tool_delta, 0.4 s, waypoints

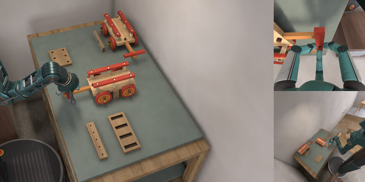R -252 1112 961, -21 84 50, -96 -27 5, 17, tips 0 -18 152, 17 10 152, -12 7 150. Base. Camera 2040, 5 76 65, 100 -7 0

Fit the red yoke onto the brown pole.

R504497507500500500485t500505498i493496497m500501500 B500500501
